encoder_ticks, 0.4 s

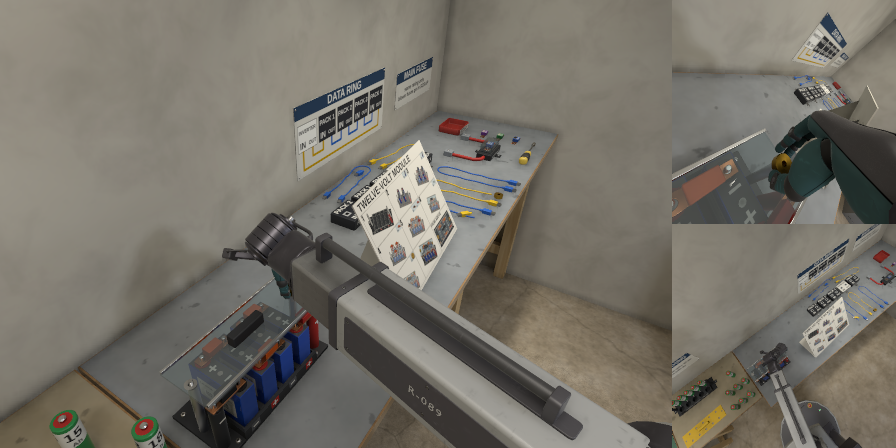R joints 15 90 72 -31 -68 58, 641 -240 151, 0 -1 -100, 40 -92 1, 25, tips 15 27 122, 23 67 123, 7 67 123, -9 32 79, -18 32 70. Torso joints 698. Base. Camera 177 283 762, 46 -70 -55, -83 -55 0
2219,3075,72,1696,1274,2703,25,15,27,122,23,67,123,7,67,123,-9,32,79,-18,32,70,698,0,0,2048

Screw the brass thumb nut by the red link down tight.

2219,3075,72,1696,1274,2703,4,19,59,107,21,49,118,6,51,116,-9,31,75,-17,31,67,698,0,0,2048
